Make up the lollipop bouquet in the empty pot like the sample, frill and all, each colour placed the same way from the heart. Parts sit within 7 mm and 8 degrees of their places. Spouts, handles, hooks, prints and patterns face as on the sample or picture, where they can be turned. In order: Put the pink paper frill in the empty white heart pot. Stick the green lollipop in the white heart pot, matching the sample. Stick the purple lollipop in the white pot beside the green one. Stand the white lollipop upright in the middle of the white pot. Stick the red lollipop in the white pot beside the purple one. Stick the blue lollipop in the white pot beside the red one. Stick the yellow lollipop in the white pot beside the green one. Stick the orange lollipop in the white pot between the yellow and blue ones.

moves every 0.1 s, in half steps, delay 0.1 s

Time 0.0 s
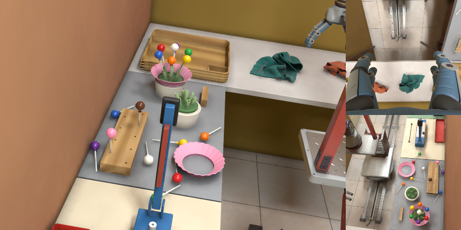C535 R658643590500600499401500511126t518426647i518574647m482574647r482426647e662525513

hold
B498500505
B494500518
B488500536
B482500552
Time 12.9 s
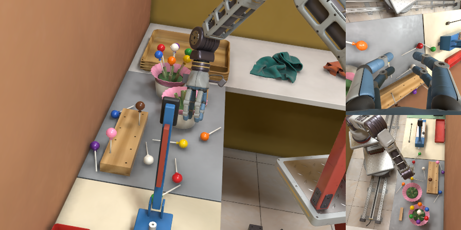C535 R537690521498588453472454416041t518471647i518528647m482529647r482471647e583563508

R449514393509484486500
R446516393509484486500
R450518395511484488500
R449520393512484487500
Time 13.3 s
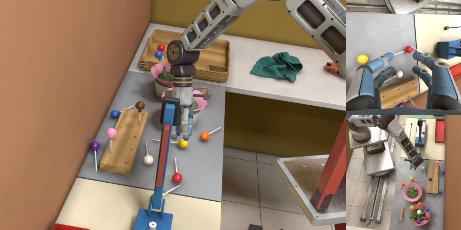C535 R527693500511591460478463410041t518471647i518528647m482529647r482471647e571562494

R450522395511486485500
R447526395511486485500
R453532395511486485500
R456538395512486484500
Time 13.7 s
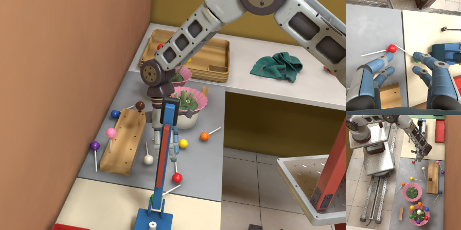C535 R518698479525592469485472405041t518471647i518528647m482529647r482471647e560566478

R466546410512488484500
R479552431511488485500
R490542458508490488500
R496522480
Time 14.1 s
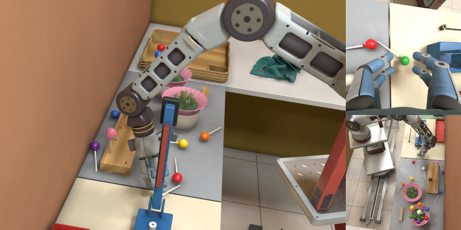C535 R513707462537591480491482402041t518471647i518528647m482529647r482471647e550576464

hold
hold
hold
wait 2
R507520496
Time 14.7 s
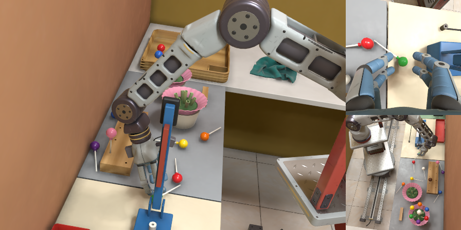C535 R512709461539590481492483402041t518471647i518528647m482529647r482471647e548579461

R515540492500502500500
R519552491
R515544492t500502500i500498500m500498500r500502500
R509534495t500506500i500494500m500494500r500506500
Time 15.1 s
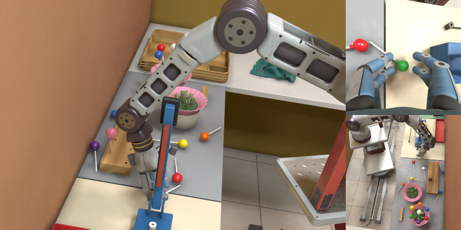C535 R515716460539590480491483402041t518471647i518528647m482529647r482471647e547583461

R506520498t500509500i500491500m500491500r500509500
R503508500t500511500i500489500m500489500r500511500
Rt500506500i500494500m500494500r500506500
R500502500t500501499i500499499m500498499r500503499
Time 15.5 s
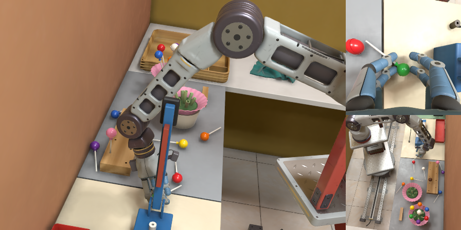C535 R516720459539590481491483402021t518482647i518519647m482522648r482478647e546585461

R500502500t500502498i500496498m500492497r500507497
Rt500506497i500491496m500487495r500513495
Rt500507497i500489496m500485495r500514495
hold
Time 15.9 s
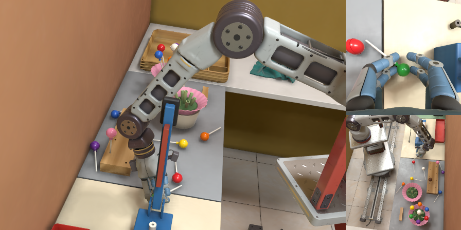C535 R516720459539590481491483402011t518486644i518513644m482522647r482479647e546585461

Rt500502500i500497499
hold
hold
R497484505
R495464512498502501500
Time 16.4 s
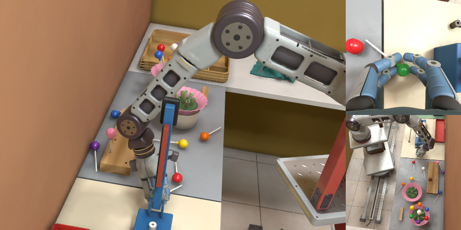C535 R516720459539590481491483402003t518489644i518508642m482521647r482479646e546586461

R495444531490510504500
R500432548483520507500
R509428574476526513500
R517428589475526517500
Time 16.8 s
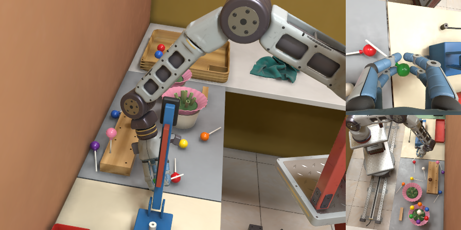C535 R515709466533590470483475405002t518489644i518508642m482521647r482479646e549579467

R526436602475524520500
R531442606474524522500
R535450607476522524500
R537454609476520524500
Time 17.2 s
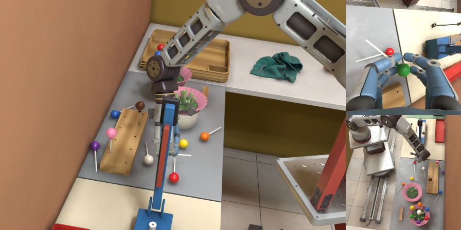C535 R520696486514586450472455415002t518489644i518508642m482521647r482479646e561569485

R537458609477520525500
R537460612477520525500
R535462610478520527500
R535464610478520527500
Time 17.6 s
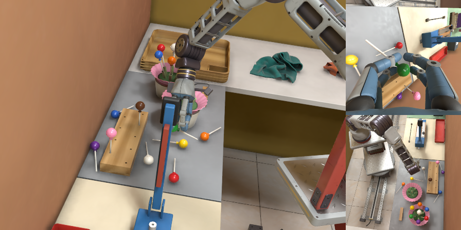C535 R526687507492577437471438428002t518489644i518508642m482521647r482479646e575566503

R532464610480522528500
R528464611481522527500
R524462609483522529500
R521462609484524530500
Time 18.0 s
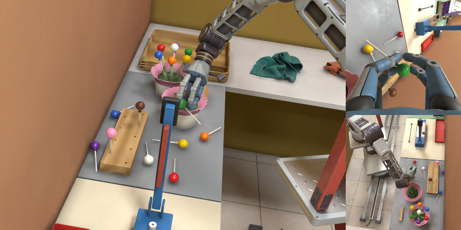C535 R531679529468564430474423441002t518489644i518508642m482521647r482479646e588570518

R518464609485524529500
R514464610485526529500
R508464610487526527500
R506464609488526529500
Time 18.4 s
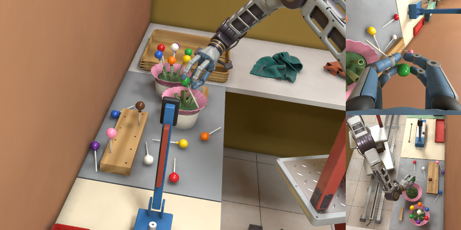C535 R533671551445548432482413454002t518489644i518508642m482521647r482479646e599578529

R500466609491526529500
R498472610491528529500
R496486605494530529500
R497504593495530528500
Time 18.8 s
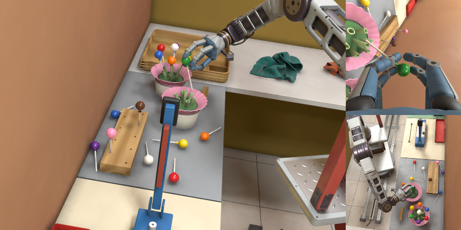C535 R532664574426531441492408462002t518489644i518508642m482521647r482479646e607589537

R500528558496528525500
R501542523497524521500
R501534502498516513500
hold
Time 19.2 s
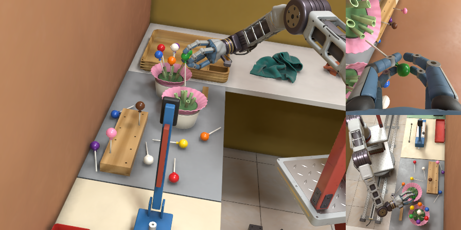C535 R532669584412517455500406465002t518489644i518508642m482521647r482479646e611601541

R500502500
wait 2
R497502497
R495504497501500502500
R492508494
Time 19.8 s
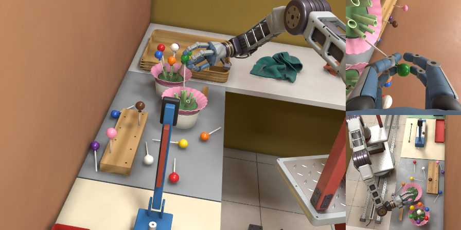C535 R532670584412516456500406466002t518489644i518508642m482521647r482479646e611601541

R492508494
R495508494
R500508497
R503508497
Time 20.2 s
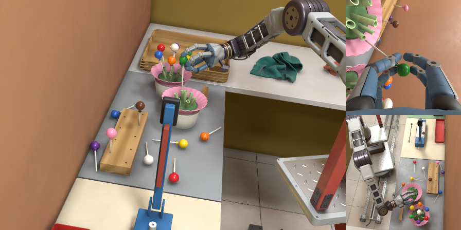C535 R531671583412515456501406465002t518489644i518508642m482521647r482479646e611602541

R500508497
R500510497
R500512497
R502512496
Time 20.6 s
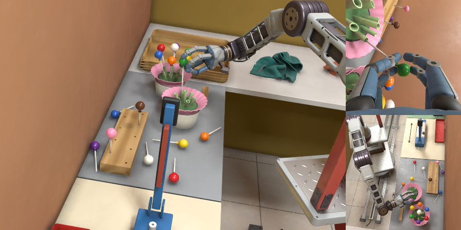C535 R531673582412515456501406465002t518489644i518508642m482521647r482479646e610603541

R500510494
R500510494
R502510496
R502512496
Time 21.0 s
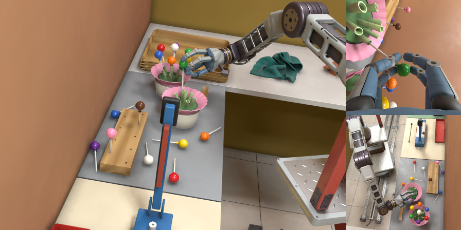C535 R531675582412515456501406465002t518489644i518508642m482521647r482479646e610604541

R502512496
R500512497
R500512497
R502512496
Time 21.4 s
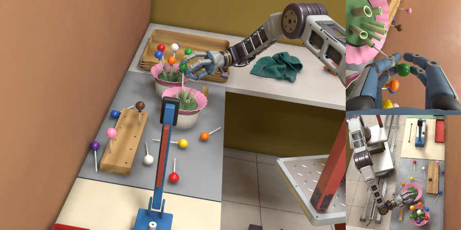C535 R531678581412515456501406465002t518489644i518508642m482521647r482479646e610605541

R502512496
R502512496
R500510497
R500500500
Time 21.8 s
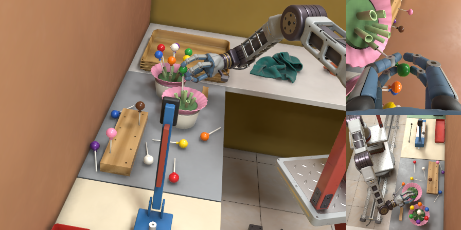C535 R531680580412515456501406465002t518489644i518508642m482521647r482479646e610607542

hold
hold
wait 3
R500498500
R500496500t500498500i500503501m500489496r500510497
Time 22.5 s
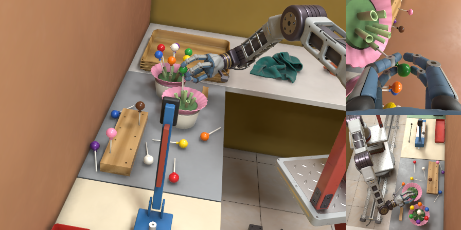C535 R531680580412515456501406465002t518489644i518508642m482522647r482480646e610607542

Rt500490502i500511503m500497499r500501499
R501498502t500484503i500519504m500505500r500493501
R503498503t500485502i500518503m500507500r500492500
R508496509m500507500r500492500
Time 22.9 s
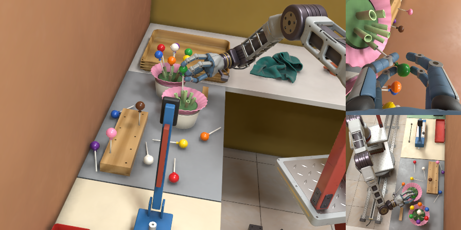C535 R532680580412515456501406465021t518480646i518517645m482523647r482477646e610606541

R517486517m500504500r500496500
R525472523503500497500r500499500
R515444514507496486500
R493422495509492474500
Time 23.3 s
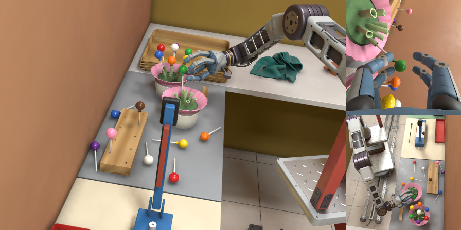C535 R534677583412516456501406465041t518471646i518528646m482529647r482471646e612605542

R458416467511488467500
R434430443511488467500
R415458428512486468500
R410480425515484468500
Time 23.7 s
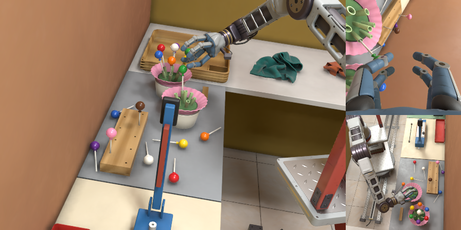C535 R529663578420536452485410458041t518471646i518528646m482529647r482471646e608586536

R407506424516482470500
R407520424517480471500
R408536429520480474500
R410544430523480477500
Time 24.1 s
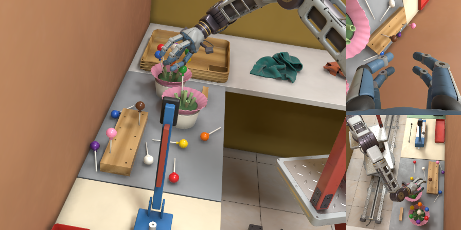C535 R511663562435556448474420446041t518471646i518528646m482529647r482471646e594578526

R414550432524480479500
R415554433524480482500
R416560435527480485500
R418562434528480486500
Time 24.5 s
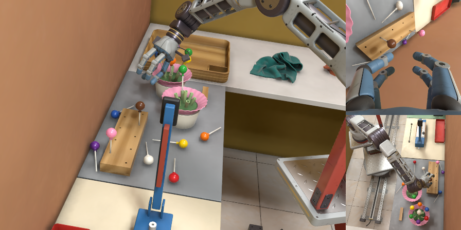C535 R494673549452573451472434430041t518471646i518528646m482529647r482471646e579582517

R421566434531480486500
R422568435532480488500
R425570436532482491500
R429574434532484491500
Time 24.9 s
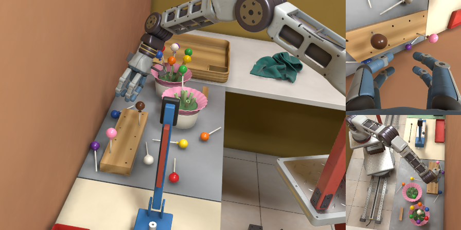C535 R479687536466586461478453415041t518471646i518529646m482529647r482471646e566589507

R435580435533484492500
R442584437533484492500
R458578446532484494500
R476566460527488495500
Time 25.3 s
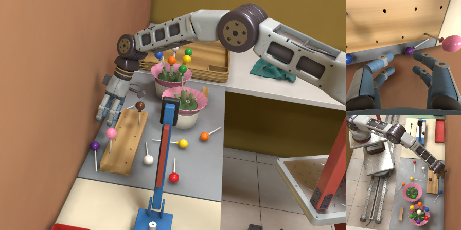C535 R466703523475594478486474405041t518471646i518529646m482529647r482471646e555599495

R489538478516494497500
R496516493507498499500
R498500501
hold
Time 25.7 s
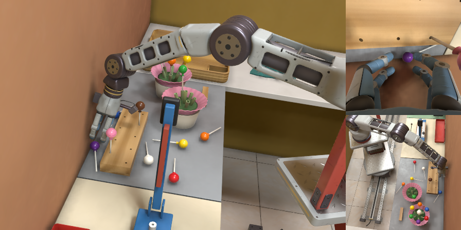C535 R463712518478597488491486401041t518471646i518529646m482529647r482471646e551604489

hold
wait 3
R503500500
hold
hold
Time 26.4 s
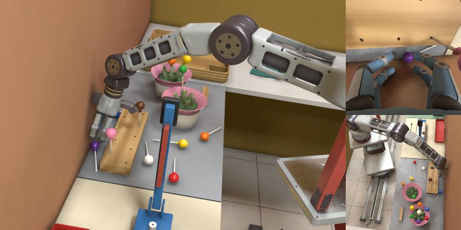C535 R464712518478597489491487401041t518471646i518529646m482529647r482471646e551603488

hold
R499518493
R498534483497502500500
R498544480
R498536483
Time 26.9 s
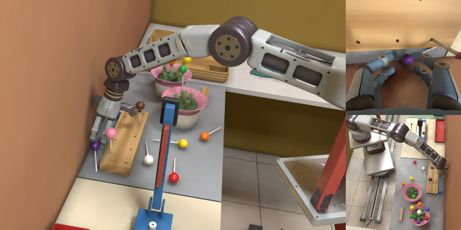C535 R464715516478597488491486401041t518471646i518529646m482529647r482471646e550605488

R497530487
R498520491t500501500i500499500m500498500r500501500
R500512494t500505500i500495500m500495500r500505500
R503506497t500508500i500492500m500491500r500508500
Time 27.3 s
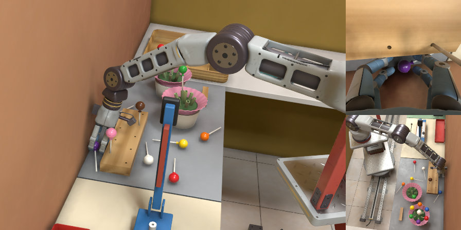C535 R463721514478597488491486402041t518471646i518528646m482529647r482471646e549610487

Rt500511500i500489500m500489500r500511500
R502504499t500502500i500498500m500497500r500502500
Rt500504499i500493498m500493498r500507498
Rt500504498i500493497m500491497r500509497
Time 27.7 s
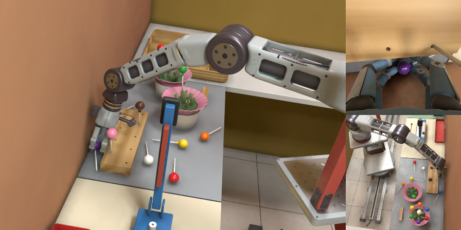C535 R463721513478597488491486401023t518481646i518520646m482521647r482478647e549609487

Rt500506498i500492497m500490497r500511497
Ri500495499
hold
hold
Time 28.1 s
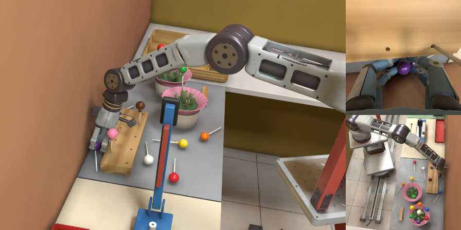C535 R463722513478597488491486401011t518485644i518513644m482520646r482479646e549609487

hold
hold
hold
hold
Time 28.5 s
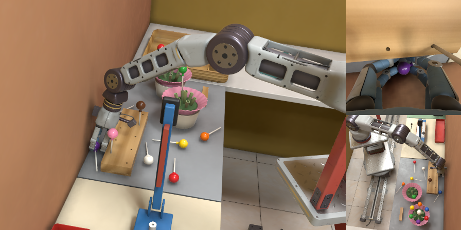C535 R463722513478597488491486402010t518486644i518512644m482520646r482479646e549609487

hold
hold
hold
hold
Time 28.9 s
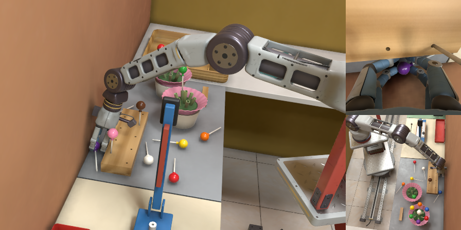C535 R463722513478597488491486402010t518486644i518512644m482520646r482479646e549609487

hold
hold
hold
hold
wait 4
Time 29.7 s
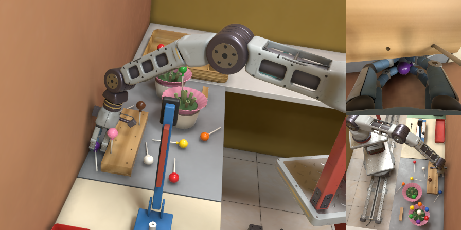C535 R463722513478597488491486402010t518486644i518512644m482520646r482479646e549609487

hold
hold
hold
hold
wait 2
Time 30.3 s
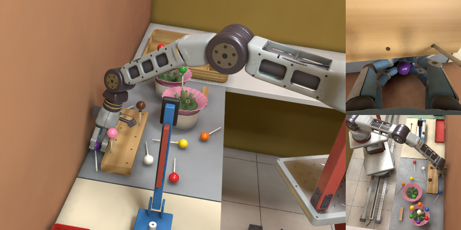C535 R463722513478597488491486402010t518486644i518512644m482520646r482479646e549609487

hold
R501488507
R503470513502500499500
R504450520506500498500
R503462513506500498500t500502500i500498499m500493498r500506498
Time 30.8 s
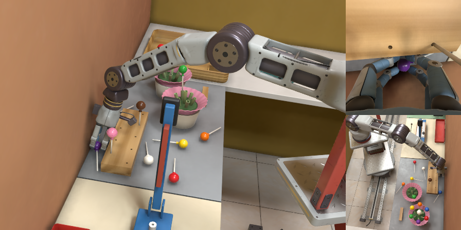C535 R464719514478597488491486401010t518486644i518512644m482516645r482484645e550608487

R501482507
Rt500496503i500505503m500505503r500495503
Rt500495502i500506503m500505503r500494503
R500500500t500500501i500500501m500499501r500500501
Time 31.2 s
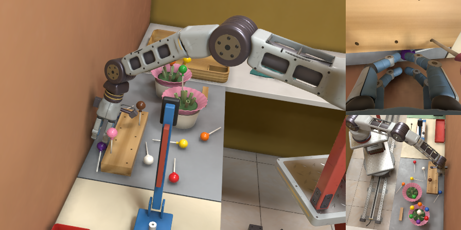C535 R464715516479597491490488401009t518487645i518511644m482511644r482489644e550604487

Rt500501500i500502501m500502501r500499501
Ri500501501
Rt500499501
hold
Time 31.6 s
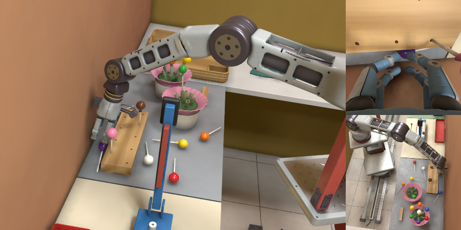C535 R464715516479597491490488401014t518485646i518515646m482514646r482485646e550604487

R499500498497502500500t500497500i500503500m500504500r500496500
R499500498494504500500t500494500i500507500m500507500r500493500
R499502498494506500500t500491500i500510500m500510500r500490500
R499506498t500489500i500511500m500511500r500489500
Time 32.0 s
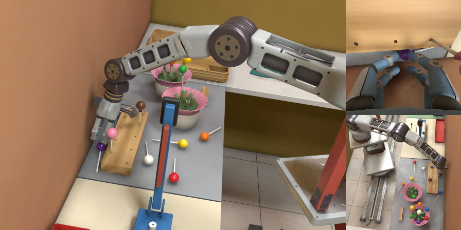C535 R464714516479597489489487401020t518482647i518518647m482518647r482482647e550604488

R498510494
R498512494t500496500m500504500
R498516494
R499518496500500497500
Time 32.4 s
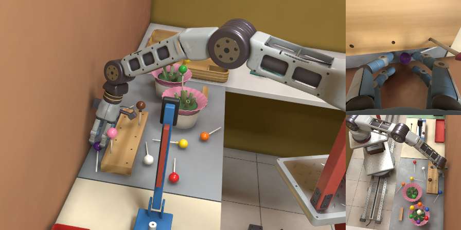C535 R464716515479597488487486402041t518471647i518528647m482528647r482472647e550606487

R502518493499500496500
R506514495499498493500
R510510496501498492500
R511508498501498492500
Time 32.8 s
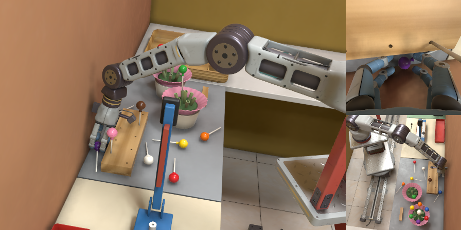C535 R464719514482598488487486402042t518471647i518529647m482528647r482471647e549610487

R510508499501500492500t500504500i500496500m500497500r500503500
R506510500t500506500i500495500m500495500r500505500
R504508499500500497500i500495500m500495500
R502504499t500506500i500495500m500495500r500505500
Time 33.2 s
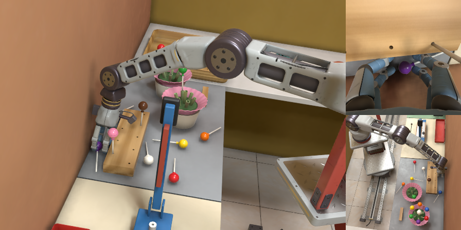C535 R466721514487599488487487402036t518474647i518526647m482526647r482473647e549613486

Rt500506500i500495500m500495500r500505500
Rt500506500i500495500m500495500r500505500
Rt500506500i500495500m500495500r500505500
Rt500506500i500495500m500495500r500505500
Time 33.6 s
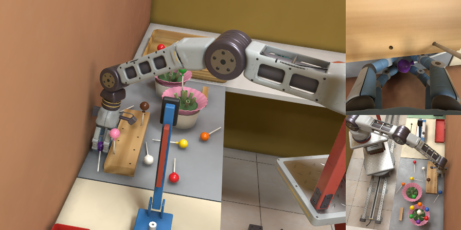C535 R466722514488599488488487402023t518482647i518521647m482520647r482479647e549613486

Rt500506500i500495500m500495500r500505500
Rt500506500i500494500m500495500r500505500
Rt500506500i500494500m500494500r500505500
Rt500500499i500494500m500499500r500505500
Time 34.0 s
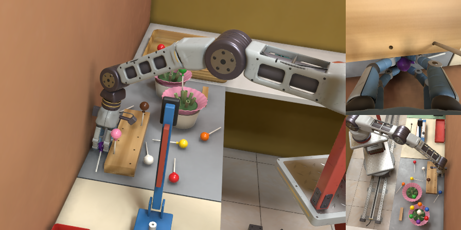C535 R466722514488599488487487402010t518489647i518515647m482515647r482485647e549613486

Ri500497500r500505500
Rt500505498i500496498m500494498r500504498
Rt500510497i500492496m500488495r500508496
R500498500i500491496r500508496
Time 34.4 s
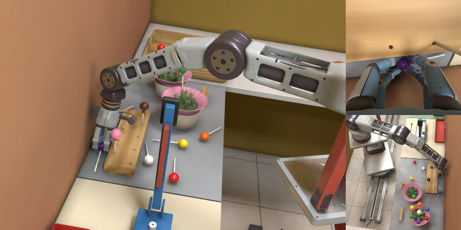C535 R466722514488599488487487402006t519489646i518511647m482515647r482487647e549613486

R501486504
R502470509t499506498i500490496
R503444513504500499500m500491497
R506426516509498498500
